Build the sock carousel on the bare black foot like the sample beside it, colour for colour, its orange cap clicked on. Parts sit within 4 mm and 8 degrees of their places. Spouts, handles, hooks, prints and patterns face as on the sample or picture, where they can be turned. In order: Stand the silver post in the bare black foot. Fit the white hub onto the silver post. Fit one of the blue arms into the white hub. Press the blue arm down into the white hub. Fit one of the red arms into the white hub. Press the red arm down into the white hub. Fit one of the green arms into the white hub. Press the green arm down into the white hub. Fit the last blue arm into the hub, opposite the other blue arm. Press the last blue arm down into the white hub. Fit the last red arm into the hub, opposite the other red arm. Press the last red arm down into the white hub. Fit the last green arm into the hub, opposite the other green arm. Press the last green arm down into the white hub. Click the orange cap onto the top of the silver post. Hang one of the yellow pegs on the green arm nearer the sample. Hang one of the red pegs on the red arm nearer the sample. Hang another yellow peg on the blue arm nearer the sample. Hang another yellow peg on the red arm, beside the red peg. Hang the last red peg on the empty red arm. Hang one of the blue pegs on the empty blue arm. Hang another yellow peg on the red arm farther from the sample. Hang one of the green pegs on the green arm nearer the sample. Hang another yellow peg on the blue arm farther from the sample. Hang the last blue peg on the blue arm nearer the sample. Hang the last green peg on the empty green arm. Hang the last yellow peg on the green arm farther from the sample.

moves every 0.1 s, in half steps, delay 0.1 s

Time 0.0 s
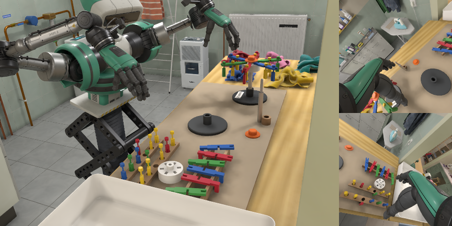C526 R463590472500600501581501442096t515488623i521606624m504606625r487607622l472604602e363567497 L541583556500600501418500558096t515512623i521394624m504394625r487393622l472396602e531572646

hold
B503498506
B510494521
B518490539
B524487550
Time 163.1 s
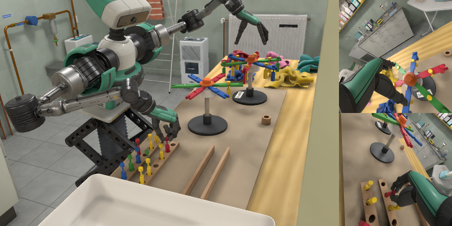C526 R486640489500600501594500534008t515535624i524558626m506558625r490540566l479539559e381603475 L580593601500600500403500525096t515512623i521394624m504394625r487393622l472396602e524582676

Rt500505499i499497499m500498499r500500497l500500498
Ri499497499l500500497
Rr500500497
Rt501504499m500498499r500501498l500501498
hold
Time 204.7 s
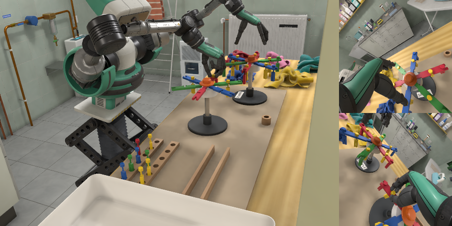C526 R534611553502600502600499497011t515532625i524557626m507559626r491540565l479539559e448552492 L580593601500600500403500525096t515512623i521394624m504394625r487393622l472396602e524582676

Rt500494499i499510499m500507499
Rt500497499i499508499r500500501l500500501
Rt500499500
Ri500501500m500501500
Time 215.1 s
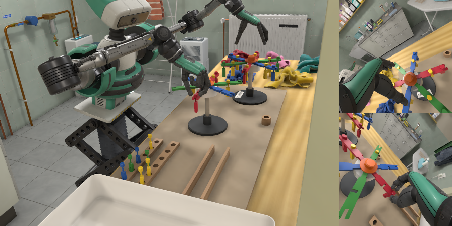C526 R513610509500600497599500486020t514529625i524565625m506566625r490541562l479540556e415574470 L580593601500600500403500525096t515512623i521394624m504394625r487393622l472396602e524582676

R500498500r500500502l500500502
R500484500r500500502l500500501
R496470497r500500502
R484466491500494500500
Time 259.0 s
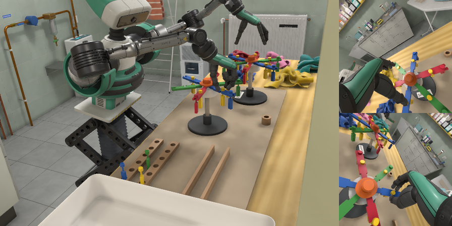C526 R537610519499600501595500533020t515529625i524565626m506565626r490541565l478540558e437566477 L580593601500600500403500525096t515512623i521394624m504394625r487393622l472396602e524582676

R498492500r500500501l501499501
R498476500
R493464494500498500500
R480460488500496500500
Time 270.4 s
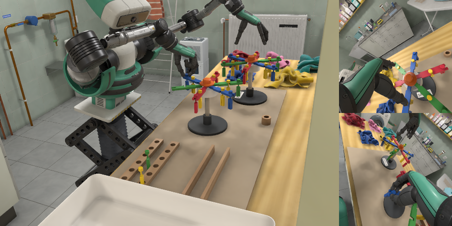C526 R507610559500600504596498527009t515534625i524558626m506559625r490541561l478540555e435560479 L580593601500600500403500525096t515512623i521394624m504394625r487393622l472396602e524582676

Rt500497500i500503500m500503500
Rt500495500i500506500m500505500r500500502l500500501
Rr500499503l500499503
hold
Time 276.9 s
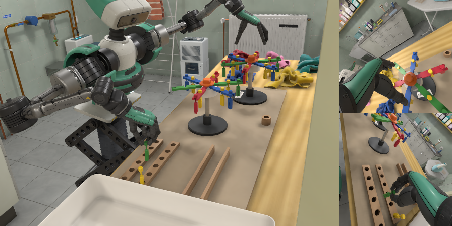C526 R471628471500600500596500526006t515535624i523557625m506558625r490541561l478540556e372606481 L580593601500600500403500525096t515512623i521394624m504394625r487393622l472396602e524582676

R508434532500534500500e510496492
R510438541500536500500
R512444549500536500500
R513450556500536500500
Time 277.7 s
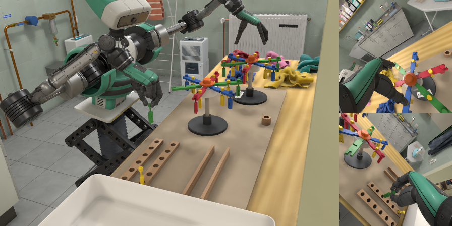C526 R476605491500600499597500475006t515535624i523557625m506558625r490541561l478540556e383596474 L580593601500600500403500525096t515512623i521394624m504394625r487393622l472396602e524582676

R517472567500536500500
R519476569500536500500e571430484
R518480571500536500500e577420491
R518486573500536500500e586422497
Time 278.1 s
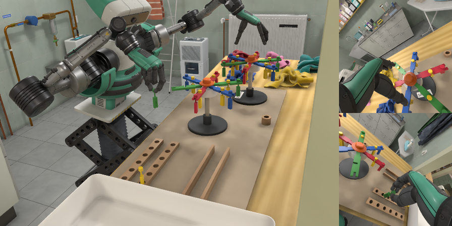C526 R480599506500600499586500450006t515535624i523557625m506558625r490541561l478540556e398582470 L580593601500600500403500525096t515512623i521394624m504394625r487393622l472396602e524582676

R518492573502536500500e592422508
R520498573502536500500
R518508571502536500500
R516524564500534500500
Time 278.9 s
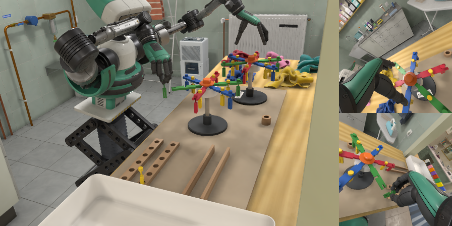C526 R486606531499600499553500415006t515535624i523557625m506558625r490541561l478540556e429557480 L581594601500600500403500525096t515512623i521394624m504394625r487393622l472396602e524582676

R498510500500502500500
Rt499504499i500498500l501500499
hold
hold
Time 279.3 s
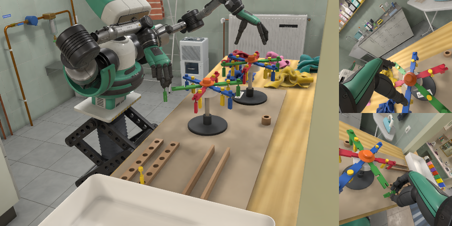C526 R486609531499600499551500414007t515535624i524557625m506558625r490541561l479540555e430557480 L580593601500600500403500525096t515512623i521394624m504394625r487393622l472396602e524582676

hold
hold
hold
R514500501498498498500
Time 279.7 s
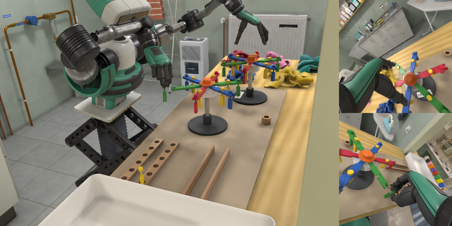C526 R486609531499600499551500414007t514535624i524556626m506558625r490541561l479540555e430557480 L580593601500600500403500525096t515512623i521394624m504394625r487393622l472396602e524582676

R526500503495494495500
R530502504
R526502503498496498500
R522500502
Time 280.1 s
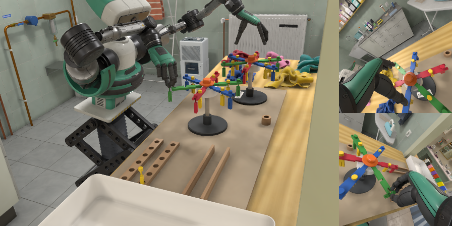C526 R492609532502600497554497416007t514535624i524556626m506558625r490541561l479540555e433556481 L580594601500600500403500525096t515512623i521394624m504394625r487393622l472396602e524582676

R518500502
R514504503
R510508502
R504506501
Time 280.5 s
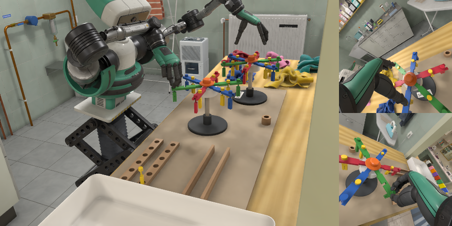C526 R495610532502600497554496416007t514535624i524556626m506558625r490541561l479540555e436556482 L580593601500600500403500525096t515512623i521394624m504394625r487393622l472396602e524582676

hold
hold
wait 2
Rt500502500i500499500m500498500
Rt500501500i500499500m500499500
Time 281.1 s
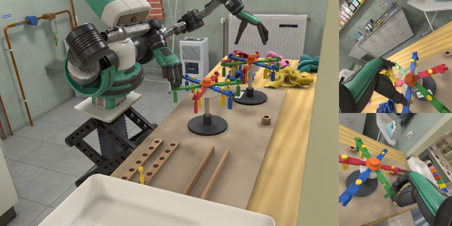C526 R496610532502600497554496416007t514535624i524556626m506558626r490541561l479540555e436556482 L580593601500600500403500525096t515512623i521394624m504394625r487393622l472396602e524582676

Rt500499500i500501500m500501500
Rt500498500i500502500m500502500
Rt500498500i500503500m500503500
Rt500497500i500504500m500503500
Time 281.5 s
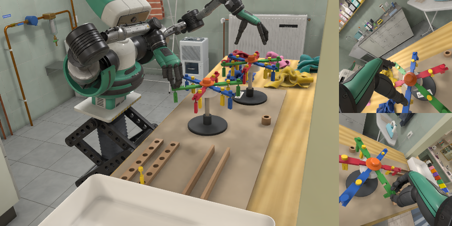C526 R495610532502600497554496416010t514533624i524558626m506559626r490541561l479540555e436556482 L580593601500600500403500525096t515512623i521394624m504394625r487393622l472396602e524582676

Rt500496500i500507500m500505500r500500502l500500502
Rt501497500r500499503l500499502
Rl500499503
Ri500501500r500500502
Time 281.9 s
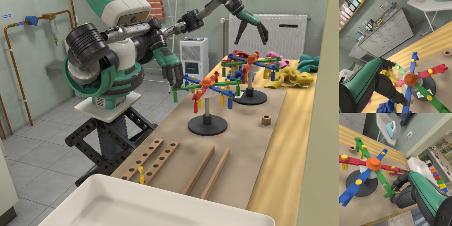C526 R495610532502600497554496416020t515529625i524565626m506565626r490540564l479539557e436556482 L580593601500600500403500525096t515512623i521394624m504394625r487393622l472396602e524582676

Rr500500502l500500502
Rm500500499
R500492500
R500476500r500500501
R496466491
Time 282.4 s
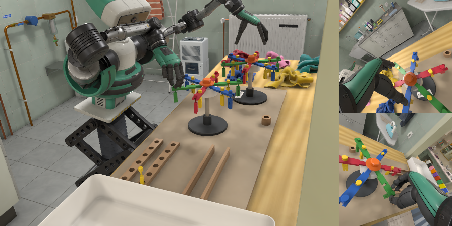C526 R496608532502600497555497416020t515529624i524565626m506565625r490540566l479539559e435556482 L580593601500600500403500525096t515512623i521394624m504394625r487393622l472396602e524582676

R489468473
R482478449e446518473
R475492423e426538461
R468504406e413558456
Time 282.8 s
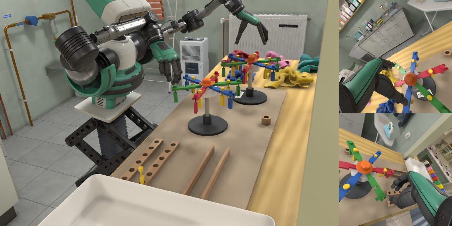C526 R492603522502600497555497416020t515529624i524565626m506565625r490540566l479539559e424560477 L580594601500600500403500525096t515512623i521394624m504394625r487393622l472396602e524582676

R465512401500498502500e408572459
R467518401e408576469
R467524401500500502500
R466526403500500500500
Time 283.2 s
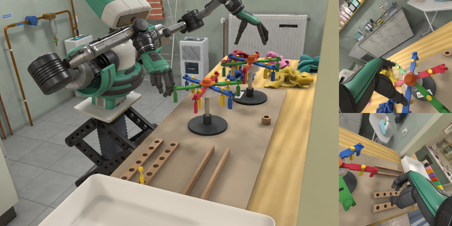C526 R485607500501600498555498417020t515529624i524565626m506565625r490540566l479539559e404577470 L580593601500600500403500525096t515512623i521394624m504394625r487393622l472396602e524582676

R466528403
R468530404500500502500
R468534404
R468536406500498500500
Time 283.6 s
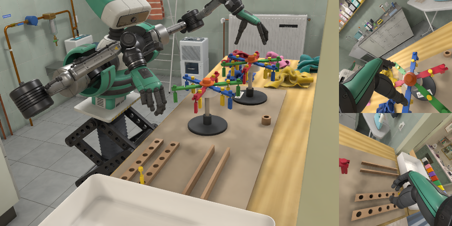C526 R478614479501600499556499417020t515529624i524565626m506565625r490540566l479539559e388594472 L580593601500600500403500525096t515512623i521394624m504394625r487393622l472396602e524582676

R468538408500498500500
R468540408e456554528
R469544410500500500500
R474548417
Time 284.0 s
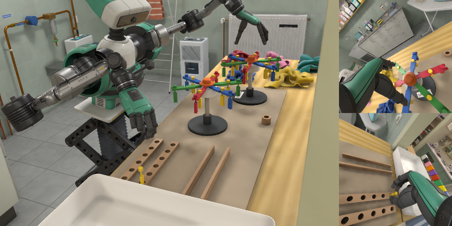C526 R471623459500600500557500418020t515529624i524565626m506565625r490540566l479539559e377606478 L580594601500600500403500525096t515512623i521394624m504394625r487393622l472396602e524583676

R477552430500498500500
R483548454
R492538478
R499524494
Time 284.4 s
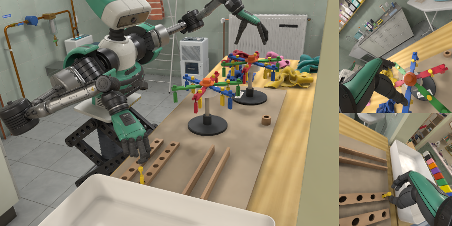C526 R467633448500600500558500418020t515529624i524565626m506565625r490540566l479539559e372609482 L580593601500600500403500525096t515512623i521394624m504394625r487393622l472396602e524582676

R502510500
hold
hold
hold
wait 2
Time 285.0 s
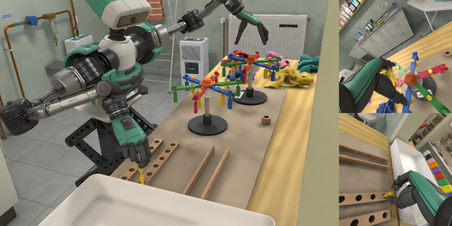C526 R468634448500600500558500418020t515529624i524565626m506565625r490540566l479539559e372609482 L580593601500600500403500525096t515512623i521394624m504394625r487393622l472396602e524582676

hold
R500510500e502510502
R500520502500500502500
R498522502
R500520502
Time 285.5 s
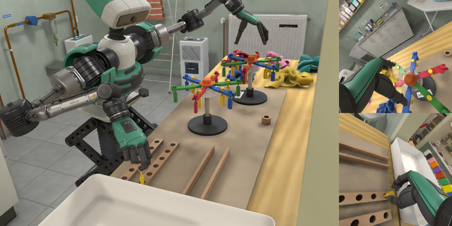C526 R467637449500600500558500418020t515529624i524565626m506565625r490540566l479539559e372610482 L580593601500600500403500525096t515512623i521394624m504394625r487393622l472396602e524582676

R500510500
hold
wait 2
Rt500505500i500494500m500495500
hold
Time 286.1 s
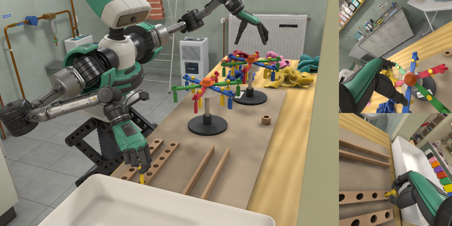C526 R467639449500600500558500418020t515529624i524565626m506565625r490540566l479539559e371611483 L580593601500600500403500525096t515512623i521394624m504394625r487393622l472396602e524582676

Rt500505500i500493500m500495500
Rt500501499i500498499m499500500
Rt500505499i499496499m500498500r500500499l500500499
Rm500498499r500500497l500500498
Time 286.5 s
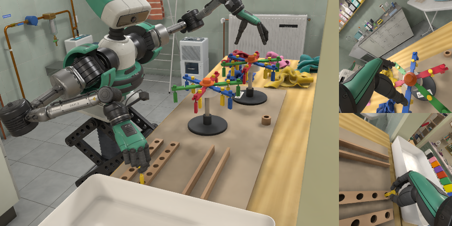C526 R467639449500600500558500418010t515534624i524558625m506560625r490540566l479539559e371611483 L580593601500600500403500525096t515512623i521394624m504394625r487393622l472396602e524582676

Rl501500497
Rr500500497
Rl500501498
Rr500501498
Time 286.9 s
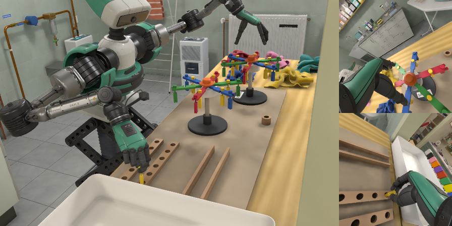C526 R467639449500600500558500418007t515536624i524557626m506559625r490540562l479540556e371611483 L580593601500600500403500525096t515512623i521394624m504394625r487393622l472396602e524582676

Rt501504499
R500490500
R500476500
R500464502
R499456506500496500500
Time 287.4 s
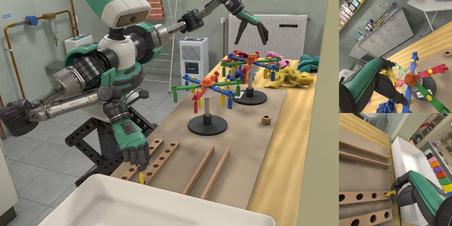C526 R467636449500600500557500418007t515536624i524557626m506559625r491541561l478540555e372610482 L580593601500600500403500525096t515512623i521394624m504394625r487393622l472396602e524582676

R496444518500486500500
R494432538500476500500e505504497
R495424556502470500500e509504494
R497420567502466500500
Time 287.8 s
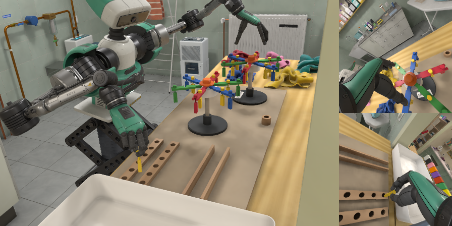C526 R467623454500600499567500426007t515536624i524557626m506559625r491541561l478540555e373610481 L580594601500600500403500525096t515512623i521394624m504394625r487393622l472396602e524582676

R501418574500464500500
R503422578500464500500
R507424579502464500500
R510426580502464500500
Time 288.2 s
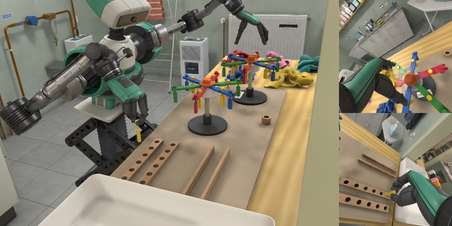C526 R467608468500600499582500443007t515536624i524557626m506559625r491541561l478540555e376607479 L580593601500600500403500525096t515512623i521394624m504394625r487393622l472396602e524582676

R514426580502464500500
R516428581502464500500
R520430582502464500500
R526434585500464500500
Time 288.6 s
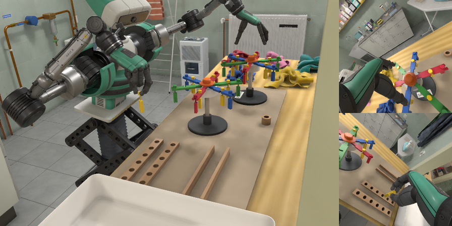C526 R470591487499600499595500470007t515536624i524557626m506559625r491541561l478540555e385593473 L580593601500600500403500525096t515512623i521394624m504394625r487393622l472396602e524582676

R532438586500464500500
R534440586502464500500
R537446587502464500500
R544454586502466498500
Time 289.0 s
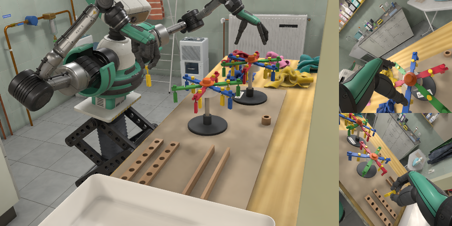C526 R477577506499600499600501497007t515536624i524557626m506559625r491541561l478540555e397578471 L580593601500600500403500525096t515512623i521394624m504394625r487393622l472396602e524582676

R552466588502466498500
R556476589502464500500
R560496586502464500500
R564520578502466498500
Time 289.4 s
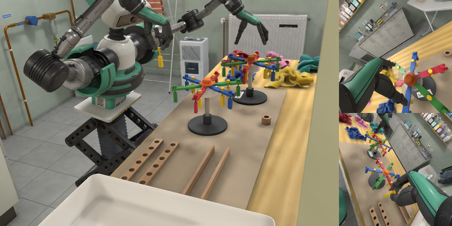C526 R488571525499600499597501523007t515536624i524557626m506559625r491541561l478540555e413567473 L580593601500600500403500525096t515512623i521394624m504394625r487393622l472396602e524582676

R562546568500466498500
R554570554500464498500
R542590537502464498500e530524494
R530602522502466498500e516534489
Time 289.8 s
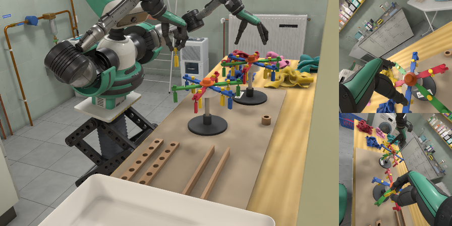C526 R500582539499600500587501548007t515536624i524557626m506559625r491541561l478540555e424568473 L580594601500600500403500525096t515512623i521394624m504394625r487393622l472396602e524582676

R518602512500468498500e511542486
R509596506500470498500e505542487
R504578503500476500500
R502556500500486500500
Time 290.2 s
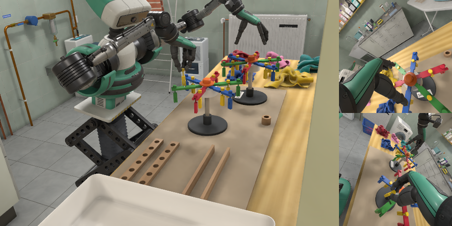C526 R504603542499600500574501568007t515536624i524557626m506559625r491541561l478540555e426576470 L580594601500600500403500525096t515512623i521394624m504394625r487393622l472396602e524582676

R500530500
R498512500
R498502500500500500500
hold
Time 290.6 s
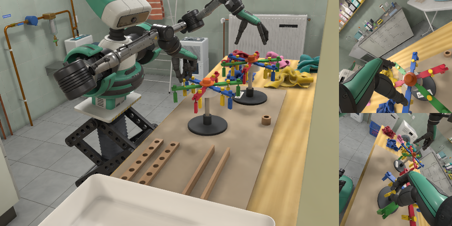C526 R504609542499600500571500571007t515536624i524557626m506559625r491541561l478540555e426578470 L580593601500600500403500525096t515512623i521394624m504394625r487393622l472396602e524582676

hold
hold
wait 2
R503498486502504502500
R504498472501510504500
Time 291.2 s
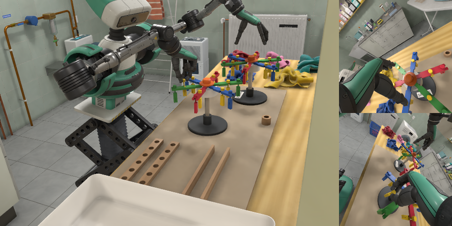C526 R504609542499600500571500570007t515536624i524557626m506559625r491541561l478540555e425578470 L580593601500600500403500525096t515512623i521394624m504394625r487393622l472396602e524582676

R502500470501508504500
R503500474500506502500
R503500476
R502500480
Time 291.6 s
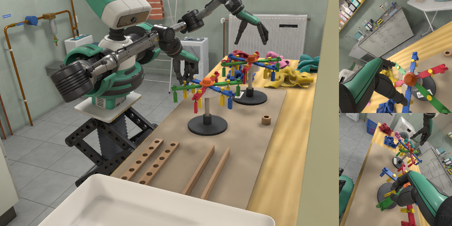C526 R505609536497600501575502566007t515536624i524557626m506559625r491541561l478540555e423579469 L580593601500600500403500525096t515512623i521394624m504394625r487393622l472396602e524582676

R501504486
R502508492
R501506496
hold
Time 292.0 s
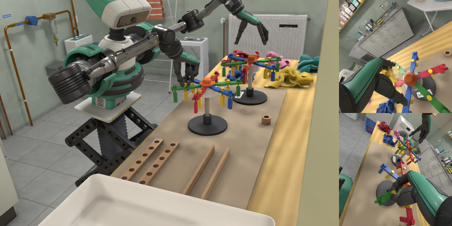C526 R505610533497600501575502566007t515536624i524557626m506559625r491541561l478540555e422580469 L580593601500600500403500525096t515512623i521394624m504394625r487393622l472396602e524582676

hold
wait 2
Rt501502499i500499499m500499500
Rt500501500i500499500m500499500
Rt500499500i500501500m500501500
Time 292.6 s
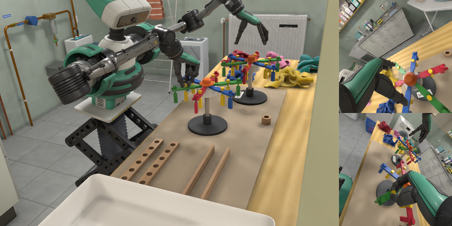C526 R505610533497600501575502566007t515536624i524557625m506559625r491541561l478540555e422580469 L580593601500600500403500525096t515512623i521394624m504394625r487393622l472396602e524582676

Rt500498500i500502500m500502500
Rt500498500i500503500m500503500
Rt500497500i500504500m500503500
Rt500495500i500507500m500504500r500500502l500500501
